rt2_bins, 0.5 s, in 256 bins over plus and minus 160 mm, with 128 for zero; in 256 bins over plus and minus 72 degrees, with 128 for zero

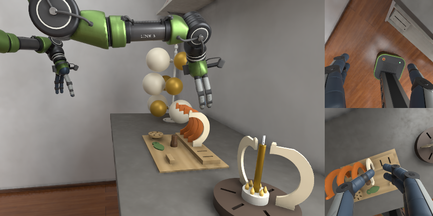R 596 -383 986, 21 -16 -96, -62 -78 -1, 18, tips 0 -18 145, 12 17 147, -12 17 147. L 346 281 946, 11 -1 -99, 14 -99 2, 126, tips 0 75 145, 12 -74 147, -12 -74 147. Camera 44 -842 1098, 62 76 -19, 78 -63 5

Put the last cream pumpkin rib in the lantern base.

0 133 138 120 126 131 137 218 128 128 128 128 128 128 128 128 128 128 128 128 128 128 128 0 128 128 128 128 128 128 128 128 128
